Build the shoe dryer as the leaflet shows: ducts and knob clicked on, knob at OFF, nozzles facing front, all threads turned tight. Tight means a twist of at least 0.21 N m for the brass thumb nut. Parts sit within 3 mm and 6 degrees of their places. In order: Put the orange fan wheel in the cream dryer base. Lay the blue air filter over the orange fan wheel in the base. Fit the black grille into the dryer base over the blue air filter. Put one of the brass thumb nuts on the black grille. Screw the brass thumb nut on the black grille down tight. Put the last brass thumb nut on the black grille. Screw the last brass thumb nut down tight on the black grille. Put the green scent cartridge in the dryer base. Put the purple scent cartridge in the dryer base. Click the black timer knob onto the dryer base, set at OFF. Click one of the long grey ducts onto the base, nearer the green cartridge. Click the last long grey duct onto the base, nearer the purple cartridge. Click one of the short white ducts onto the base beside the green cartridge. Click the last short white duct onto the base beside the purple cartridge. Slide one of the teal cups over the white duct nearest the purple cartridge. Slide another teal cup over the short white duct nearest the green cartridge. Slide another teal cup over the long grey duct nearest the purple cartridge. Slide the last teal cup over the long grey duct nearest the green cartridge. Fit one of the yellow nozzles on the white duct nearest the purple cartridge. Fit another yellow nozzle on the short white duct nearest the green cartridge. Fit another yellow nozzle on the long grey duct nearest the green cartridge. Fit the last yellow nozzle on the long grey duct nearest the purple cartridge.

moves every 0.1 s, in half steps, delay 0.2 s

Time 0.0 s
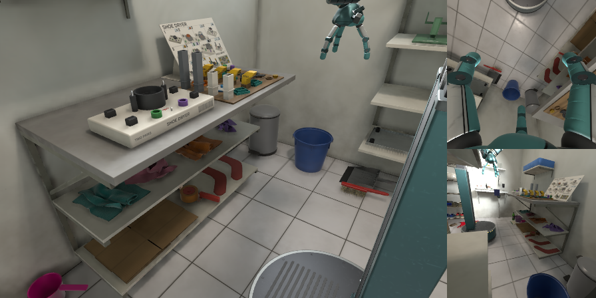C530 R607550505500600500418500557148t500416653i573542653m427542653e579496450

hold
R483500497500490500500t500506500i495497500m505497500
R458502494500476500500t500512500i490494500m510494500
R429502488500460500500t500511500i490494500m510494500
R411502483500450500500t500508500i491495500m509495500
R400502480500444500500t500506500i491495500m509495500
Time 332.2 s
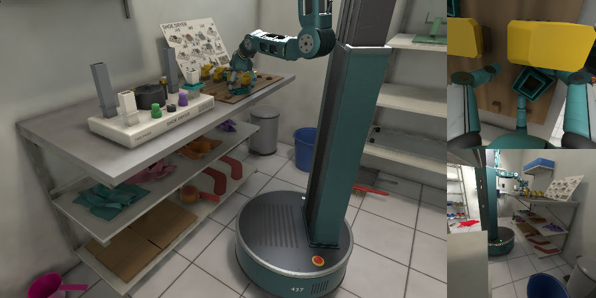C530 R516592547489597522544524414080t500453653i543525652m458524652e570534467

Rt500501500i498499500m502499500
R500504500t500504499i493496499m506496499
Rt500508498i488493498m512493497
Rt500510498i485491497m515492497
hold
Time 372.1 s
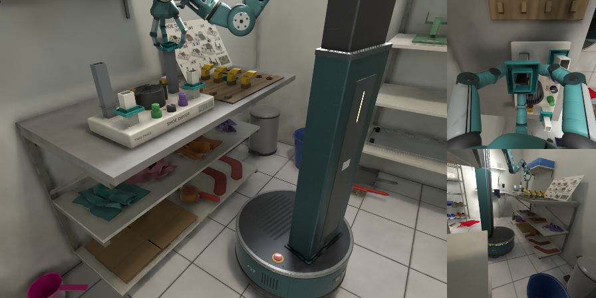C530 R450541515497599512539512409063t500462652i536521652m467519652e515520494

R499510506487500495500i487487496m509495498
R498512503482500495500i488487496
R499512502485500494500i488487496
Rt500511498i488487496
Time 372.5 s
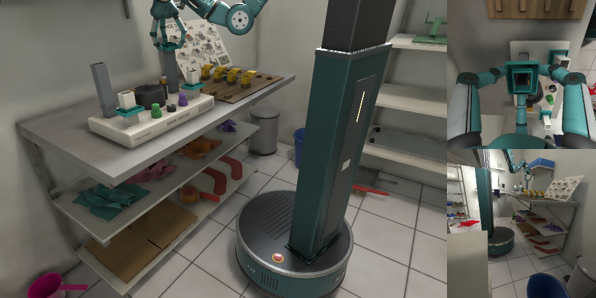C530 R450541516499600507540507408062t500462652i536521652m467519652e514519496

Ri488487496
Ri488487496m508495498
R502510501498502499500i488487496
Ri488486496
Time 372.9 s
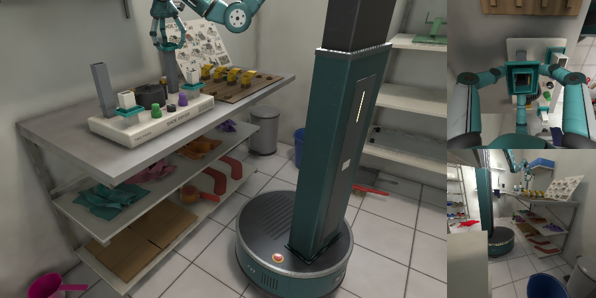C530 R450541516501600501540500408062t500462652i537521652m467519652e513518498

Ri488486496
R500502500i488486496
R500490500501500498500i488486496
R501484498508500502500t501511497i487486496m507496498
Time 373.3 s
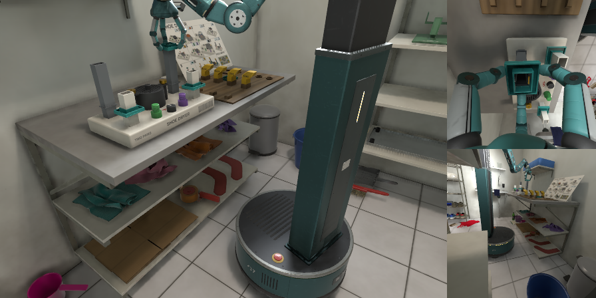C530 R450541516500600500539500408062t500462652i537521652m467519652e513518498

R502484492519500506500t501512497i487486496
R506492490519500506500i488486496
R504496493511500504500i488486496
Rt501511497i488486496
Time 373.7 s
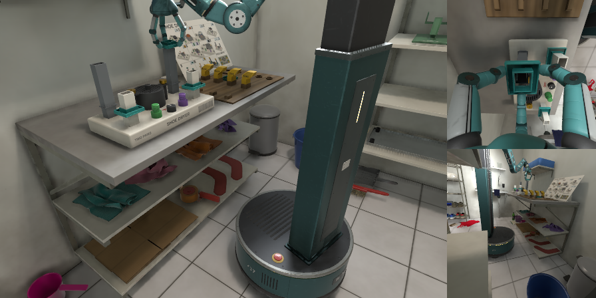C530 R450539516499600507539507408062t500462652i536521652m467519652e513519496

Rt501511497i488486496
Ri488486496
Rt501512497i488486496
R500500500499500497500i488486496
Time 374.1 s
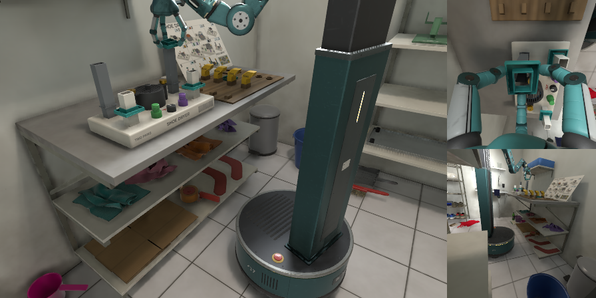C530 R450538515497599512539512409062t500462652i537521652m467519652e514519494

R497504501498498495500i488486496
R494510503497496494500t501511497i488486496
R494512503i488486496
R498510503i488486496m507497499
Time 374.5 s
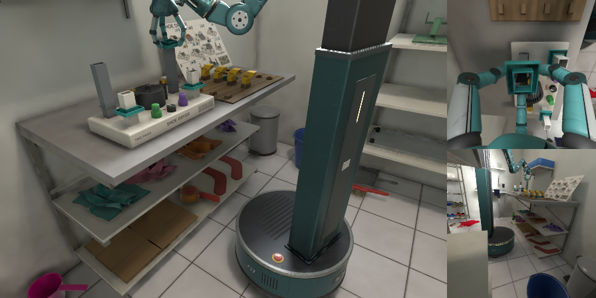C530 R450539515498599512539512409062t500462652i537521652m467519652e513519494

R500506504t501512497i488486496m507497499
R501502507500500500500i488486496m508497499
R501504507495500497500t501511497i488486496m508497498
R499506506490500497500i488486496m508497498
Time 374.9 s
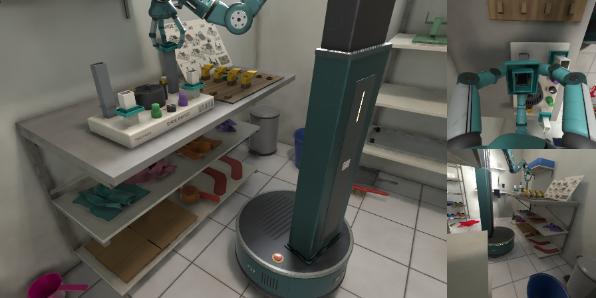C530 R449541516500599510541509409062t500462652i537521652m467519652e513519495

R499508506485500494500i488486496m508497498
R500508504482500495500t501512496i488486496m508497498
R499506502i488486496m508497498
Rt501510497i488486496m508497498
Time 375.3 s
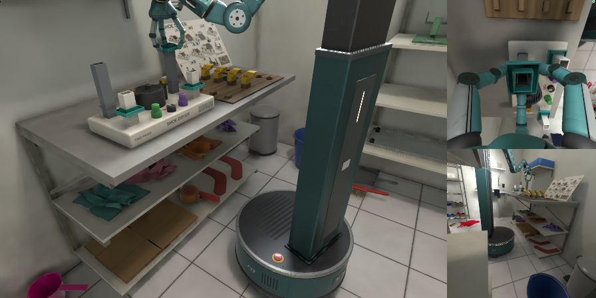C530 R449542516503600504541502409062t500462652i537521652m467519652e512518497

Ri488486496m508497498
Rt501511497i488486496m508497498
R500504500i488486496m508497498
R500524500i488486496m508497498
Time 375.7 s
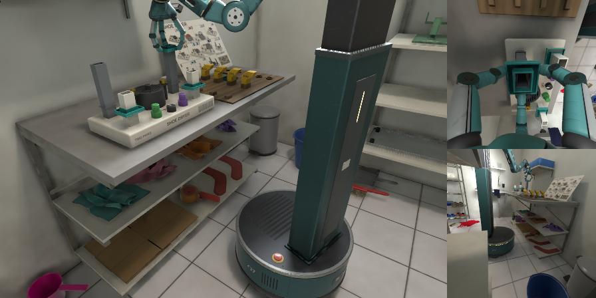C530 R449543516504600499541497409062t500462652i537521652m467519652e511517498

R500546500i488486496m508497498
R500558500i488486496m508497498
R500560500i488486496m508497498
R502562501i488486496m508498498
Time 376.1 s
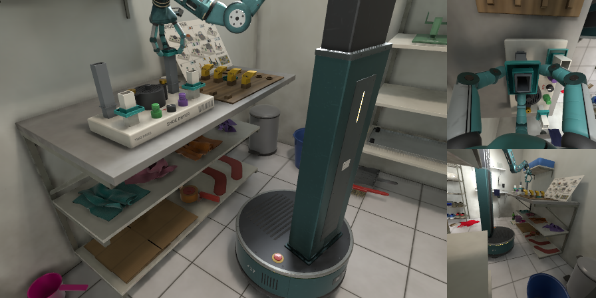C530 R449548516504600499541497409062t500462652i537521652m467519652e513519498

R502560501500500500500i488486496m508498498
R500548500i488486496m508498498
R499534502i488486496m508498498
R500518500i488486496m508498498
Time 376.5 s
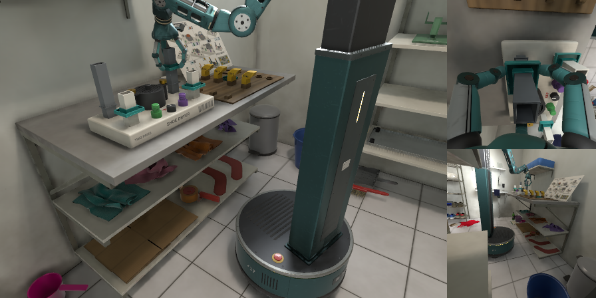C530 R449561516505600499541497409062t500462652i537521652m467519652e517522498

R502506501i488486496m508498499
Ri488486496m508498499
Ri488486496m508498498
R500500500t500508498i490491497m506498499
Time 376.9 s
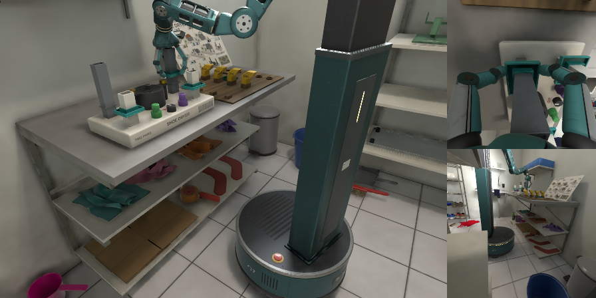C530 R449566516505600499541497409062t500462652i537521652m467519652e518522498

Rt500503500i497496500m502499500
Rt500499500i501500500m499500500
Rt500499500m499501500
Rt500498500i501501500m498501500
Rt500498500i502501500m498501500
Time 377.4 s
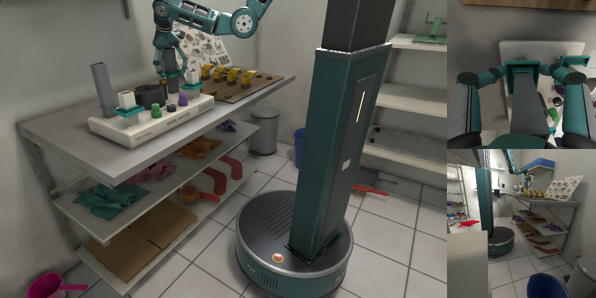C530 R449566516505600499541497409065t500461652i538522652m466520652e518522498

Rt500494500i505503500m495503500
Rt500494500m495503500
Ri502501500
Ri499499500
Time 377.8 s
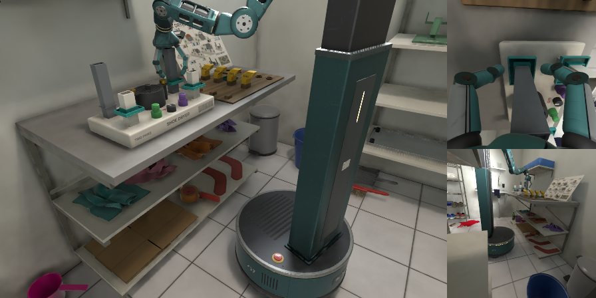C530 R449566516505600499541497409073t500456652i541524652m462522652e518522498

hold
hold
R500476500
R500448500
R499426502
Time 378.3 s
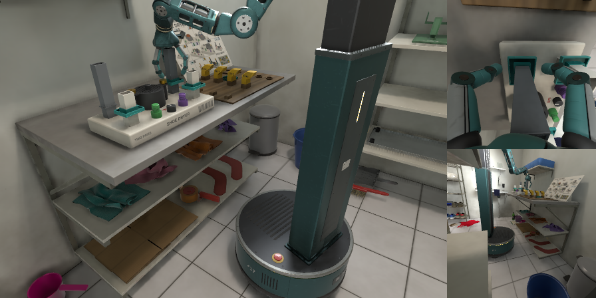C530 R449565516505600499541497409077t500453652i541524652m460523652e518522498

R499414502
R501404503497506505500
R502402504493514512500
R503426511486528524500
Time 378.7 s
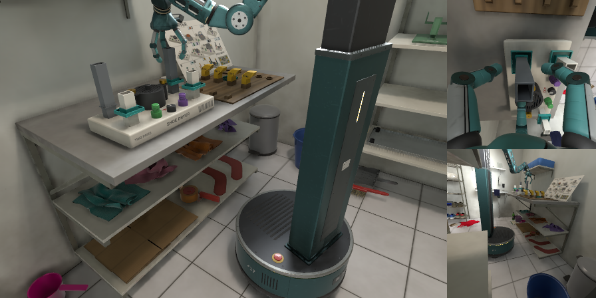C530 R449549516504600499541498409077t500453652i541524652m460523652e514520498

R505456519478544536500
R509482528474554543500
R512494536473558544500
R516498546471560543500
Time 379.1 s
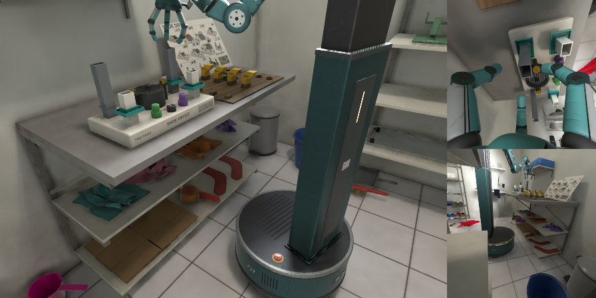C530 R449535519481597489518492402077t500453652i541524652m460523652e513519502

R520494555472562542500
R526492563473562540500
R533490572474564538500
R539490577473566535500
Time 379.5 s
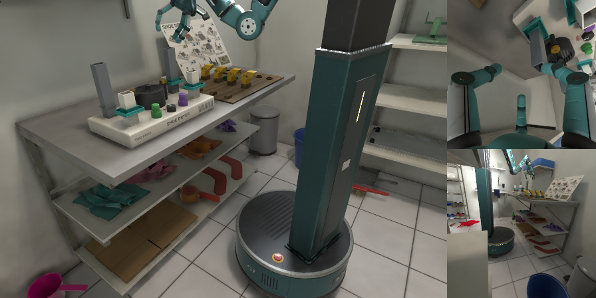C530 R452533529445583487479472406077t500453652i541524652m460523652e525525507

R544490580473566535500
R552490587476566535500
R561492592477568533500
R570494592477568533500
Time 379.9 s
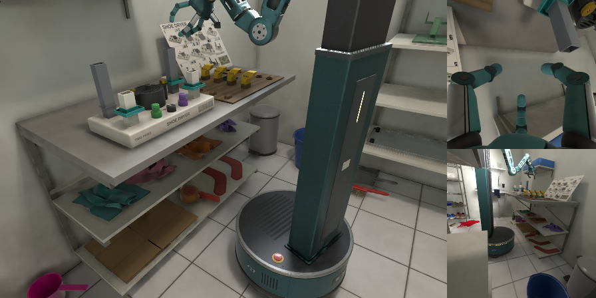C530 R460531547423563505450445433077t500453652i541524652m460523652e537530510

R576496594477568533500
R585496594480570532500
R592498593481570530500
R598502587481570530500
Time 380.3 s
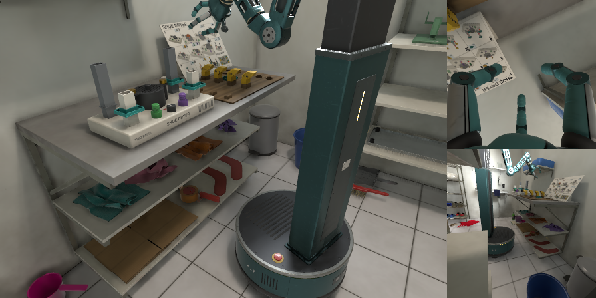C530 R475529568420547537443423472077t500453652i541524652m460523652e547533511

R602506583481570530500
R607508579483568530500
R609508576483568530500
R612512566483568530500
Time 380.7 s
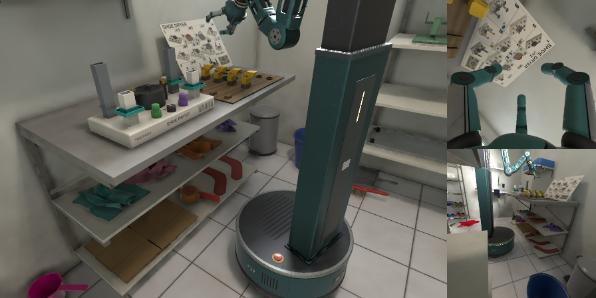C530 R497529588437538568458410511077t500453652i541524652m460523652e555534510

R616514559485568531500
R619518554487566532500
R621518550487566532500
R623522542487568532500
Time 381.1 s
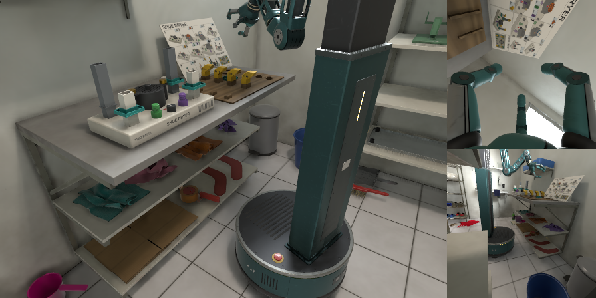C530 R523532602468536588491407535077t500453652i541524652m460523652e559535510

R625526534486570533500
R625528527487572534500
R622528523487572534500
R617532516488570537500
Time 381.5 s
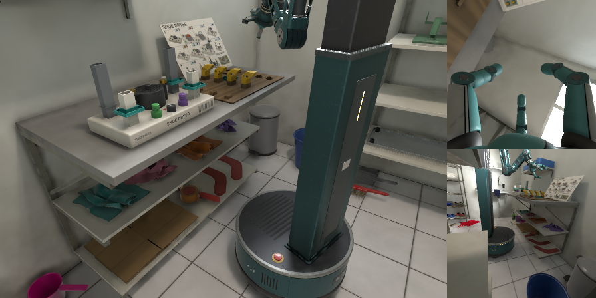C530 R551537611505542590534414539077t500453652i541524652m460523652e562535511

R612534509490568538500
R605536505490568538500
R600538502490568538500
R592540497491568541500
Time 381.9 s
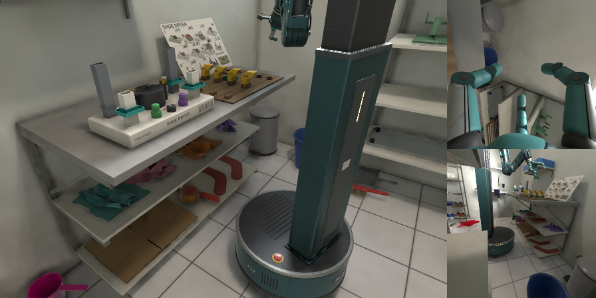C530 R577545613535555576571431518077t500453652i541524652m460523652e565534515

R584540495490568542500
R577538493490566542500
R571538492491566543500
R560538492490564545500
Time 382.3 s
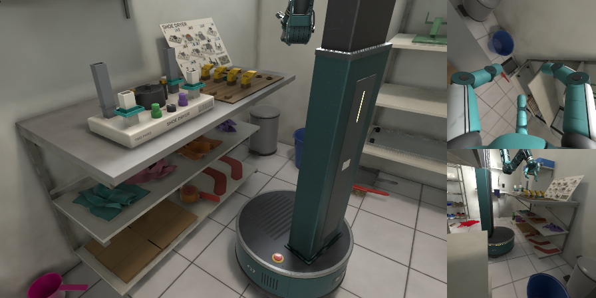C530 R596554612547573549588457481077t500453652i541524652m460523652e570532521

R550536494489564547500
R540534498488562546500
R532532500488562546500
R524528502487560548500
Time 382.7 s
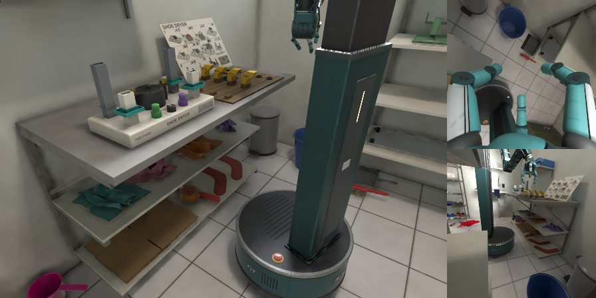C530 R607561610538589525582480446077t500453652i541524652m460523652e577529528

R517528503487556548500
R510538503491542536500
R506546501493528524500
R502532501
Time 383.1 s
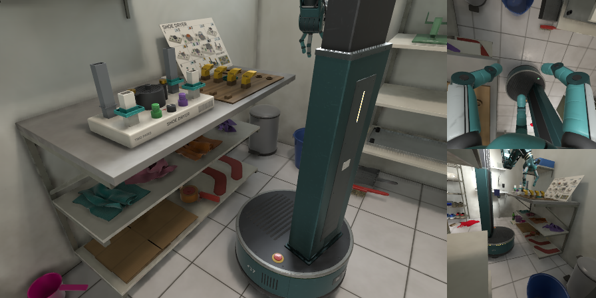C530 R612569610507600502551498414077t500453652i541524652m460523652e586524536

R500510500499504502500
hold
hold
hold
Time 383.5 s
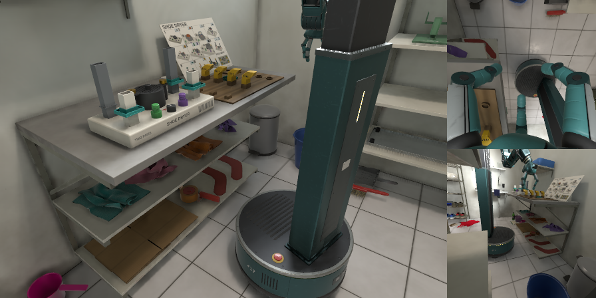C530 R613575610500600500543500410077t500453652i541524652m460523652e588522537

hold
B500500502
B500500510
B500500522
R497500501 B500500535
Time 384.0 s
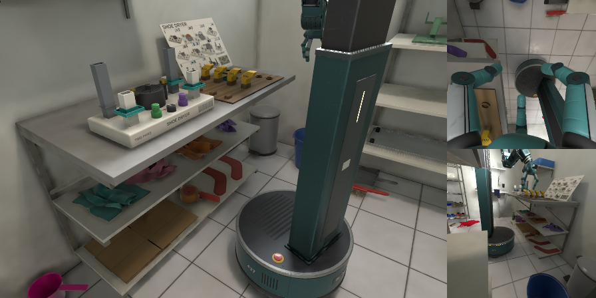C530 R612575610500600500544500410077t500453652i541524652m460523652e588522537

B500500545
B500500554
R498500499 B500500562
R498500499500498500500 B500500569
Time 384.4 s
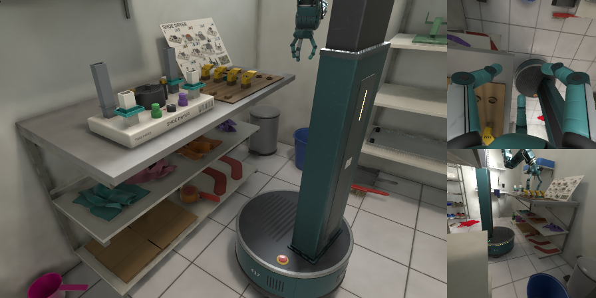C530 R597575613500600500553500415077t500453652i541524652m460523652e582522538

B500500575
B500500578
R497498500 B500500580
B500500579
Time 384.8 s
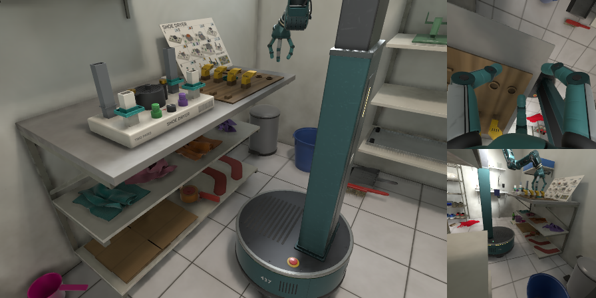C530 R569575614500600500570500429077t500453652i541524652m460523652e571522537

R500500500 B500500578
B500500574
B500500569
B500500562
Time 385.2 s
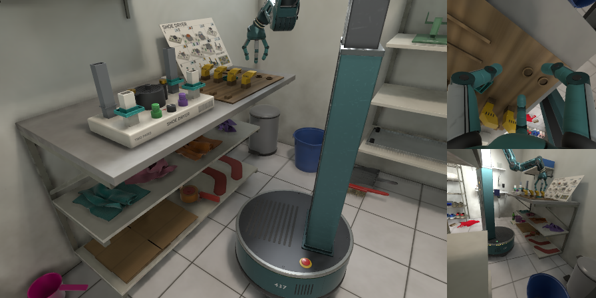C530 R542575610501600500583499445077t500453652i541524652m460523652e558522534

B500500553
B500500543
R502500499 B500500533
R503500501 B500500522
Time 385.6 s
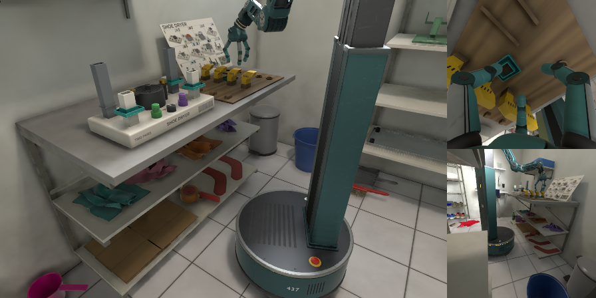C530 R516575600501600500593499463077t500453652i541524652m460523652e548522530

R502500501 B500500510
R502500501
hold
R500500500500502500500
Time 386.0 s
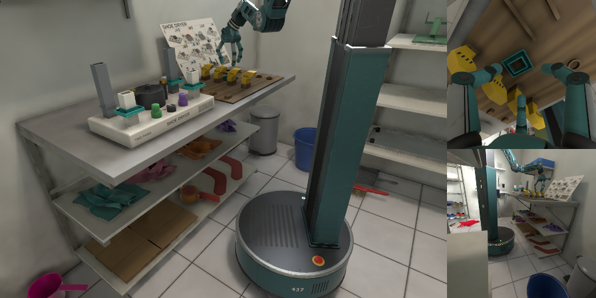C530 R510575596501600500595499468077t500453652i541524652m460523652e545522528

hold
hold
R499494498
R501492498
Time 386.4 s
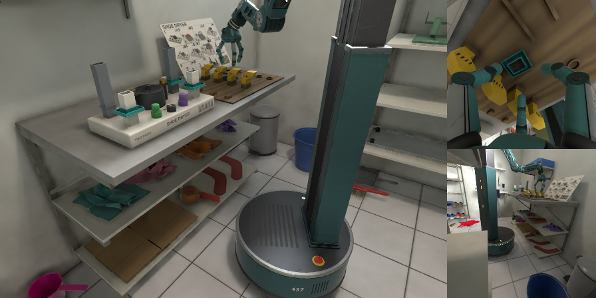C530 R510575597500600500594500467077t500453652i541524652m460523652e545522527

R501518498
R501548498
R501556498
R502544499501498502500
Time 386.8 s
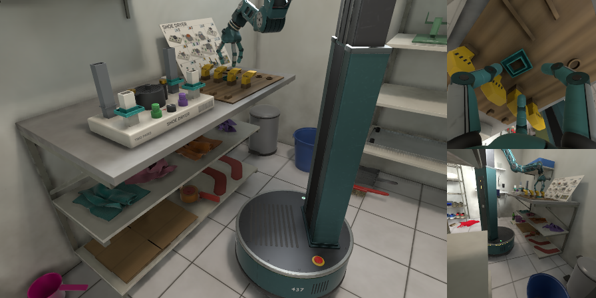C530 R510577596501600500594499467077t500453652i541524652m460523652e545523527

R502524499
hold
hold
hold
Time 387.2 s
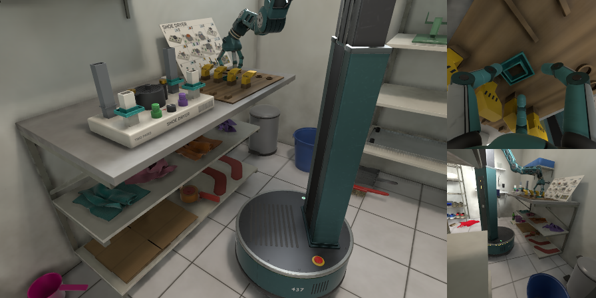C530 R511585596500600500595500468077t500453652i541524652m460523652e545523527

hold
hold
hold
R498498499
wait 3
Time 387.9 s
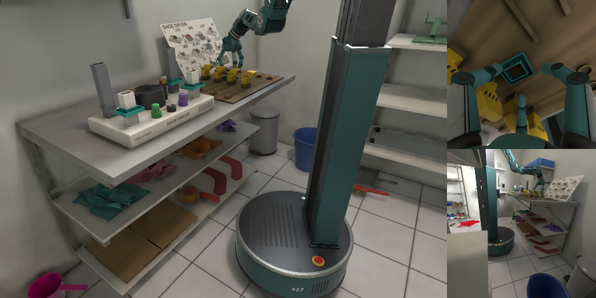C530 R511585596500600500595500468077t500453652i541524652m460523652e545523527

R493518504500502500500
R486536508
R489542505
R497536503
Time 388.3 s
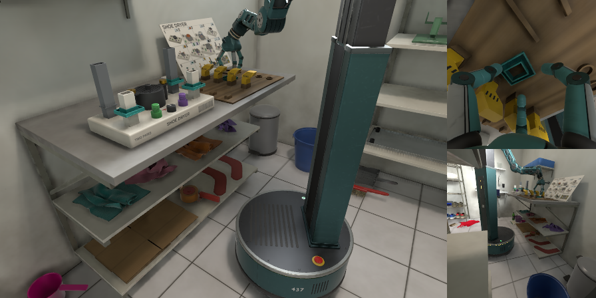C530 R510585596500600500595500468077t500453652i541524652m460523652e545523527

R500522500
hold
hold
hold
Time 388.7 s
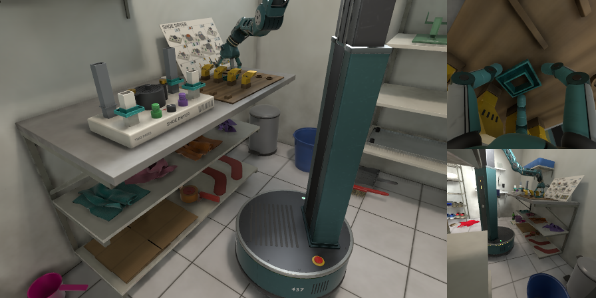C530 R508593597500600500594500467077t500453652i541524652m460523652e544521529

hold
Rt500506500i495497500m505497500
Rt500511500i490494500m510494500
Rt500512500i490494500m510494500
Rt500501500i490494500m499500500
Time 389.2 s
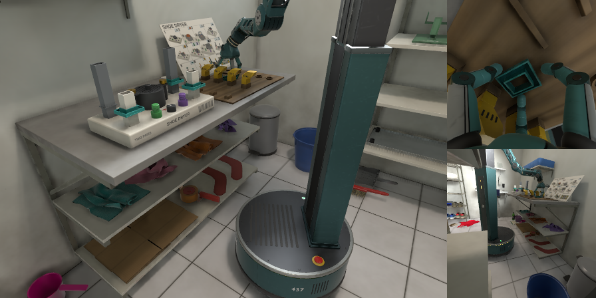C530 R508593597500600500594500467075t500455652i540523652m461523652e544521529

Rt500503499i499499499m504498499
Rt500508498i496498498m511494497
Rt500513496i491495496m517490495
Rt500512497i490494497
